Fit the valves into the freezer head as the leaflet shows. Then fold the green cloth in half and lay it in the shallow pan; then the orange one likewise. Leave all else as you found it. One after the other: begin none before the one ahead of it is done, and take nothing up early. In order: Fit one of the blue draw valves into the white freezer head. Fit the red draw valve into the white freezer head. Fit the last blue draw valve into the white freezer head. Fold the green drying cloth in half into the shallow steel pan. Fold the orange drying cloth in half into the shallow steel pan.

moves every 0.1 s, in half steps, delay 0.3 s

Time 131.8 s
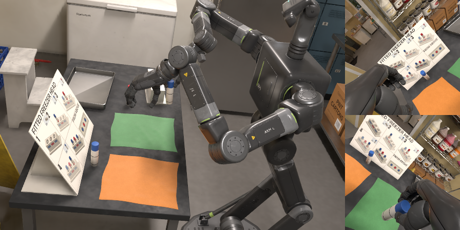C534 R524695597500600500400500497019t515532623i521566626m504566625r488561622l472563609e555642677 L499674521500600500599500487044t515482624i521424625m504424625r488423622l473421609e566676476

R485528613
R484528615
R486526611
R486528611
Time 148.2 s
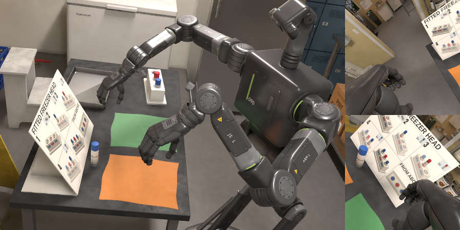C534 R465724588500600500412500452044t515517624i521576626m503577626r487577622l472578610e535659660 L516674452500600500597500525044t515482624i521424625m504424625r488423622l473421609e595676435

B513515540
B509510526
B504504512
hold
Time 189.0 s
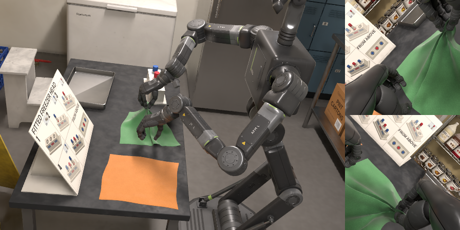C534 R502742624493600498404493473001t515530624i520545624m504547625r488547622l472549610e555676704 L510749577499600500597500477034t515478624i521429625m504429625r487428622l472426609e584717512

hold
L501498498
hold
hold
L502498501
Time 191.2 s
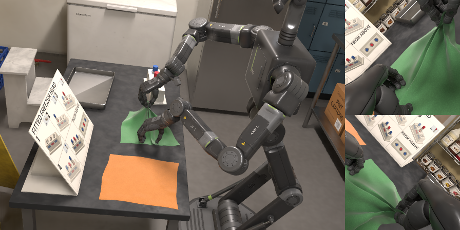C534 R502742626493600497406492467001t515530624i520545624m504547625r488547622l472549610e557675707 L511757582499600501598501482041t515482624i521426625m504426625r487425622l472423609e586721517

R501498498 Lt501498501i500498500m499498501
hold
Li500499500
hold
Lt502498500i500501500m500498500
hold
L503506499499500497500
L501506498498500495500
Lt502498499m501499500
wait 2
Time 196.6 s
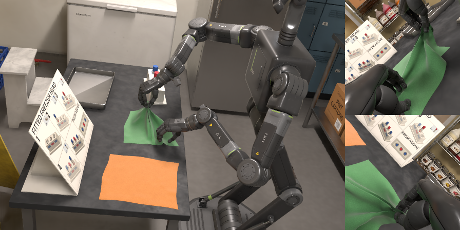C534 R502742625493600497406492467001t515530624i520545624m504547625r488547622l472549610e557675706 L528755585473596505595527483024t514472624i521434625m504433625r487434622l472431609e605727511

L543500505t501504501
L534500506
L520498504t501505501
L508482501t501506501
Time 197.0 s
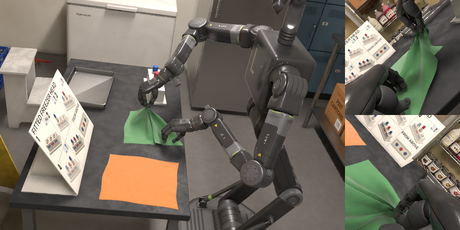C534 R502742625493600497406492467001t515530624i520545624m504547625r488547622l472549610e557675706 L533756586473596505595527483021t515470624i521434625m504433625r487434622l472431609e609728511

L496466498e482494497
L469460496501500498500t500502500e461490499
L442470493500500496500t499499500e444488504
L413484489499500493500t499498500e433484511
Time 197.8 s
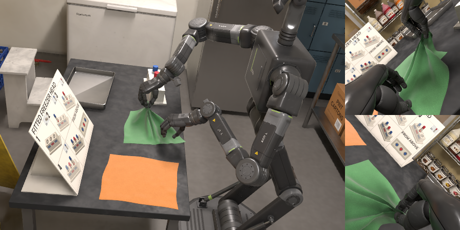C534 R502742625493600497406492467001t515530624i520545624m504547625r488547622l472549610e557675706 L529749585476597504595524483026t515474625i521434625m504433625r487434622l472431609e602727512

hold
L503498499
hold
hold
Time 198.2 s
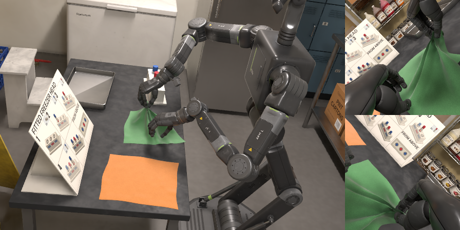C534 R502743625493600497406492467001t515530624i520545624m504547625r488547622l472549610e557675706 L519749584479598504596522482025t515473625i521434625m504433625r487434622l472431609e596725513

L494506500498500490500
L485514500497500481500
L480520500497500477500
L482524501497500481500
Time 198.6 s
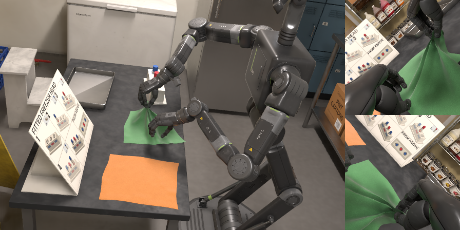C534 R502742625493600497406492467001t515530624i520545624m504547625r488547622l472549610e557675706 L519749584479598504596522483025t515473625i521434625m504433625r487434622l472431609e596725513

L489524500498500488500
L496522500
L498512499
L494504498
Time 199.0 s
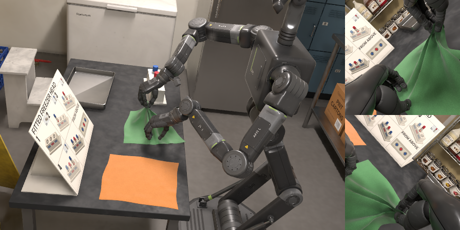C534 R502742625493600497406492467001t515530624i520545624m504547625r488547622l472549610e557675706 L516754584492600501598508482025t515473625i521434625m504433625r487434622l472431609e590724516

L486502496
L480502496
L476502494t500496499
L479504493t500494499
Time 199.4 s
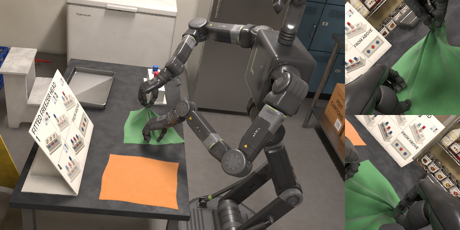C534 R502742625493600497406492467001t515530624i520545624m504547625r488547622l472549610e557675707 L515756584494600502598506482026t515474625i521434625m504433625r487434622l472431609e590724517

L487504495t500493498
Lt499492498
L497502497
Lt499493499
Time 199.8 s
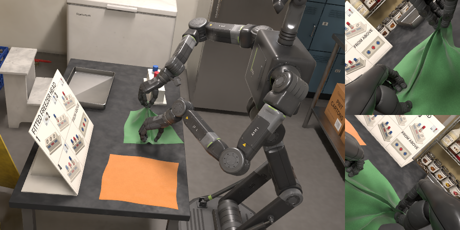C534 R502742625493600497406492467001t515530624i520545624m504547625r488547622l472549610e557675706 L511756584494600502598506482029t516477625i521434625m504433625r487434622l472431609e587723518

hold
hold
hold
Lt499498500
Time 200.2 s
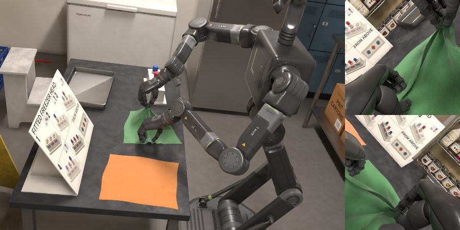C534 R502742625493600497406492467001t515530624i520545624m504547625r488547622l472549610e557675706 L510757584494600502598506482024t515473624i521434625m504433625r487434622l472431609e587723518

Lt499499500
L500502500499500497500
L500502500498500495500t500498500i500502500m500502500r500503500l500503500
Lt500496500i500505500m500505500r500506500l500505500
L503502499i500505500l500505500
Lt500496500i500506500m500505500r500506500l500506500
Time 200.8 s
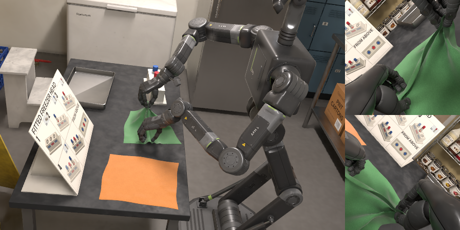C534 R502742625493600497406492467001t515530624i520545624m504547625r488547622l472549610e557675706 L510757583494600501598506482022t515470624i521434625m504433625r487434622l472431609e587723518

Lt500495500i500506500m500505500r500506500l500506500
L503502499t500495500i500506500m500505500r500506500l500506500
L503502499501500503500t500494500i500506500m500505500r500506500l500506500
Lt500499499i500506499m500505500r500506500l500506500
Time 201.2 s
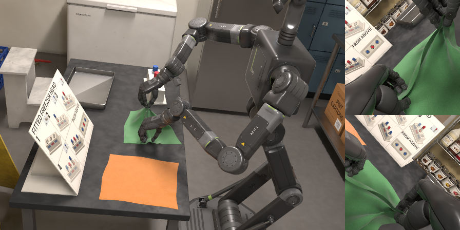C534 R502742625493600497406492467001t515530624i520545624m504547625r488547622l472549610e557675706 L510757584496600501598504482016t515469624i521438626m504438625r487439622l472436609e586723519

L503504497i500507499m500505500r500506500l500506500
L503502497i500506499m500505500r500506499l501506500
L504502500i500505499m500505500
L504502500499500502500t500499500i500505499m500505500
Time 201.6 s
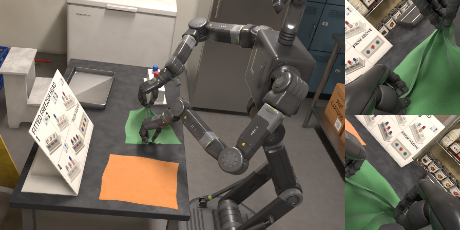C534 R502742625493600497406492467001t515530624i520545624m504547625r488547622l472549610e557675706 L510756584496600501598505482008t515468625i521446626m504445625r487447622l472445610e587723519

Lt500496499i500502499m500500499
L507502499t501491498i500504499m500501499
hold
hold
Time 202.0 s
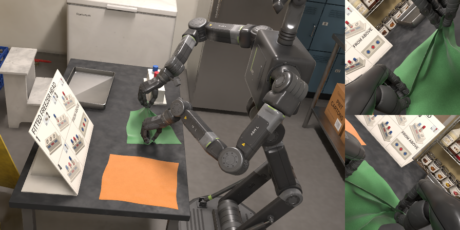C534 R502742625493600497406492467001t515530624i520545624m504547625r488547622l472549610e557675706 L510756583495600501598505482003t515469624i521450625m504451626r487453621l473450610e587723519

hold
hold
L503482499t500492498i499504498
L503462497
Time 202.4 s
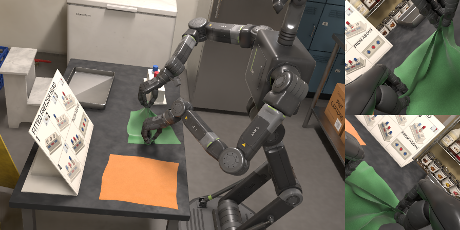C534 R502742625493600497406492467001t515530624i520545624m504547625r488547622l472549610e557675706 L510757583494600501598506482001t515466624i522450625m504451625r487453621l473451610e587723518

L499444493
L496436490
L493434486
L495440487
L497460492t500495499
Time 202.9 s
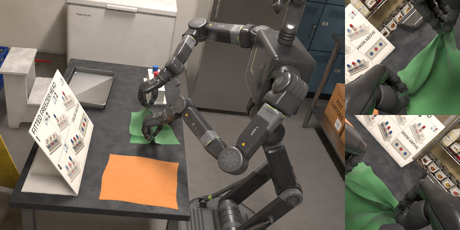C534 R502742625493600497406492467001t515530624i520545624m504547625r488547622l472549610e557675706 L510751583495600501598505482000t515464624i521450625m504451625r487453621l473451610e586722518

L500482496
hold
hold
hold
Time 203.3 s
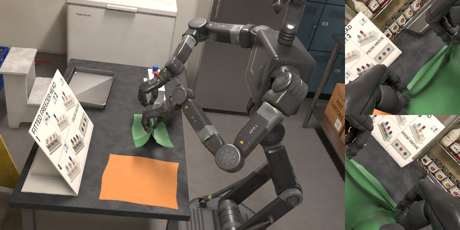C534 R502742625493600497406492467001t515530624i520545624m504547625r488547622l472549610e557675707 L509740581494600501598506482000t515464624i521449625m504451625r487453621l473451610e582718517

L513514505
L523532512
L531542515
L528538512
L524536510
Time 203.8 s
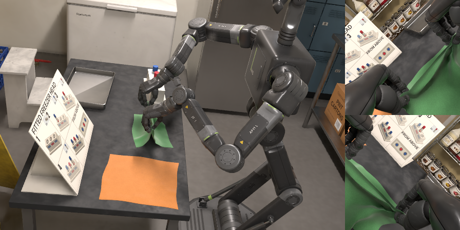C534 R502742625493600497406492467001t515530624i520545624m504547625r488547622l472549610e557675706 L509740581495600501598505482000t515464624i521449625m504451625r487453621l473451610e582719517

L521534507
L516522504t500499499i500501500m500497500r500495501l499496500
L508510501t500505500i500492500m500489500r499486502l497488501
L504502500t500509500i500486500m500488500r500484501l499484501
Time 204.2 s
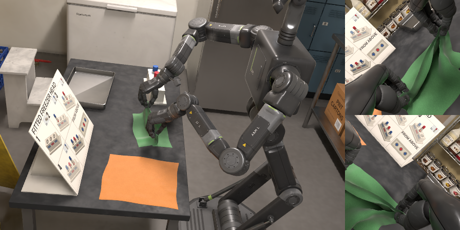C534 R502742625493600497406492467001t515530624i520545624m504547625r488547622l472549610e557675707 L515749583495600501598505482000t515464624i521449625m504451625r487453621l473451610e587722517

L503500499501500503500i500485501m500488500r501489499l500486500
L503490499t500505501i500490500m500492501r501492499
L502478496502500505500m500495500l501496499e496494490
L494466493502500510500i500499499l501498499e493490486
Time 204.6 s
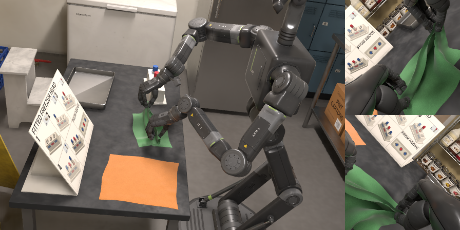C534 R502742625493600497406492467001t515530624i520545624m504547625r488547622l472549610e557675707 L516752584495600501598505482010t515468624i521443625m504442625r487442623l471440610e589724517

L482462490503500514500m500499500
L458472487503500514500r500499500
L438490482502500512500
L431500479502500510500
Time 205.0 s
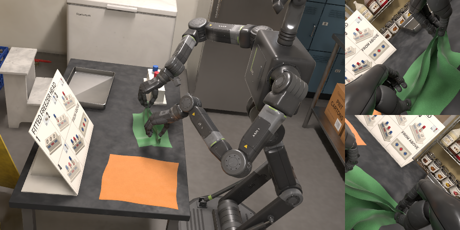C534 R502742625493600497406492467001t515530624i520545624m504547625r488547622l472549610e557675707 L516748583490599502598511482024t515473625i521434625m504434625r487434622l472432609e589723515

L440502483502500510500
L465500490
L488498497
hold
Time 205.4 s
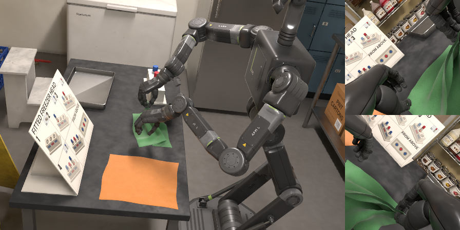C534 R502742625493600497406492467001t515530624i520545624m504547625r488547622l472549610e557675707 L503746580482598504597518482024t515473625i521433625m504434625r487433622l473431609e586721515

L503498499
hold
hold
L504514500
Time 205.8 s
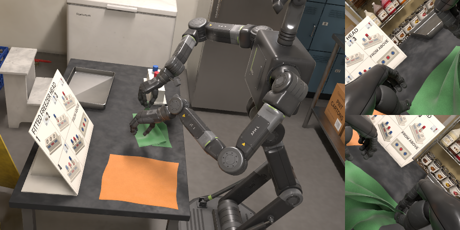C534 R502742625493600497406492467001t515530624i520545624m504547625r488547622l472549610e557675707 L500746579480598504596520482024t515473625i521433625m504434625r487433622l473431609e585720515

L506528500498502499500
L507538503
L506536502
L506532502
L504524500
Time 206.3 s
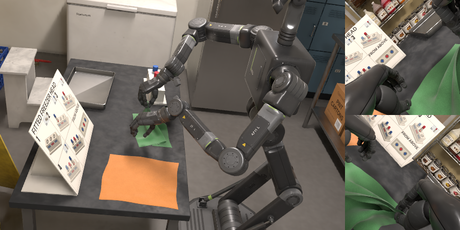C534 R502742625493600497406492467001t515530624i520545624m504547625r488547622l472549610e557675707 L500749579480598504596520482024t515473625i521433625m504434625r487433622l473431609e586721516

L496512498
L486504496
L474502494
L466504492t499498499
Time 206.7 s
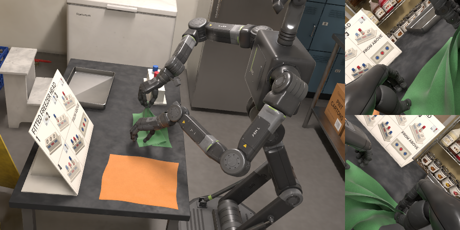C534 R502742625493600497406492467001t515530624i520545624m504547625r488547622l472549610e557675707 L501755580481598503596520481024t515473625i521433625m504434625r487433622l473431609e588723516

L467504490t499497499
L473504491t499496499
L483502493t499495499
L493496495t498499499i500497500m500496500r500496500l500496500
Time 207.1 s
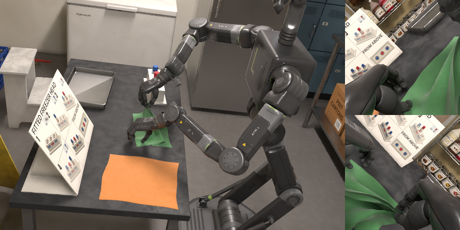C534 R503742625493600497406492467001t515530624i520545624m504547625r488547622l472549610e557675706 L498755579481598504596520481027t516475625i521433625m504434625r487433622l473431609e586722518

L503476499t498501499i500495500m500495500r500495500l500495500e495490491
L513452501t499503500
L537444509499500497500t500503500
L564454514499500491500t501502501
